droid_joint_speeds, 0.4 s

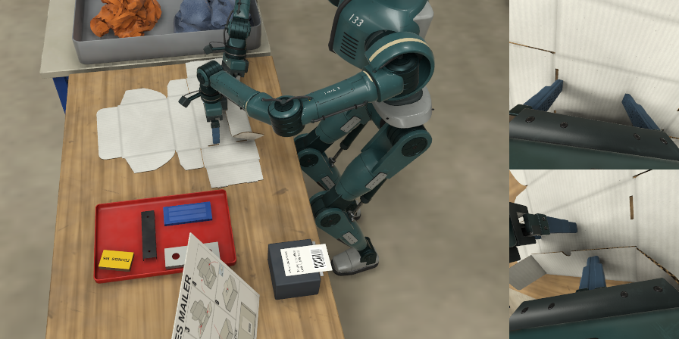R joints 99 40 -123 113 76 -36 74, 448 -89 837, 24 39 -89, 11 -92 -37, 0. L joints 78 11 -92 70 -101 82 -119, 516 23 816, 1 1 -100, 1 -100 -1, 110. Torso joints 358. Base. Camera 626 1286 2112, -12 -63 -77, -98 18 0

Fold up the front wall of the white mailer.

[0.00, 0.00, 0.00, 0.00, -0.01, 0.00, 0.01, 1.00, 0.00, 0.00, 0.00, 0.00, 0.00, 0.00, 0.00, 0.00, 0.000, 0.000, 0.000, 0.000]
